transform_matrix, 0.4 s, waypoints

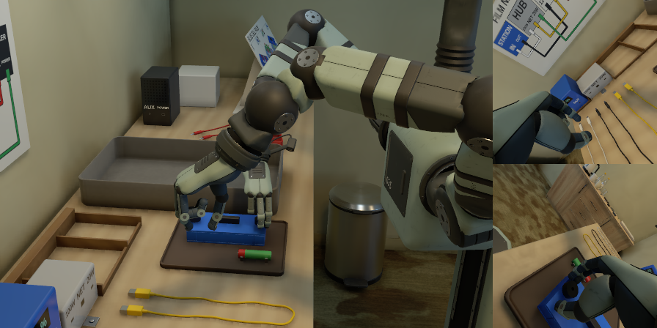R 383 -56 49, -1 -1 -100, -2 100 -1, 38, tips 13 15 104, 20 64 105, 6 66 105, -8 33 54. L 498 269 222, 0 0 -100, -100 0 0, 11, tips 13 -23 104, 13 -56 105, 5 -37 62, -8 -34 56. Base. Camera 470 987 630, -5 -91 -40, -100 5 1
right matrix: -1.000 -0.018 -0.008 0.383 -0.018 1.000 -0.010 -0.056 0.009 -0.010 -1.000 0.049; gripper: 0.038; thumb: 0.013 0.015 0.104; index: 0.020 0.064 0.105; middle: 0.006 0.066 0.105; ring: -0.008 0.033 0.054
left matrix: 0.000 -1.000 -0.002 0.498 -1.000 0.000 0.001 0.269 -0.001 0.002 -1.000 0.222; gripper: 0.011; thumb: 0.013 -0.023 0.104; index: 0.013 -0.056 0.105; middle: 0.005 -0.037 0.062; ring: -0.008 -0.034 0.056
base: 0.000 0.000 0.000

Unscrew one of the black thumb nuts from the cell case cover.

right matrix: -0.685 0.729 -0.011 0.383 0.729 0.685 -0.006 -0.056 0.003 -0.012 -1.000 0.049; thumb: 0.013 0.014 0.104; middle: 0.006 0.066 0.104; ring: -0.008 0.034 0.055
left matrix: 0.000 -1.000 -0.002 0.498 -1.000 0.000 0.002 0.269 -0.002 0.002 -1.000 0.221; thumb: 0.012 -0.022 0.105; index: 0.013 -0.056 0.106; middle: 0.005 -0.037 0.063
base: 0.000 0.001 0.000
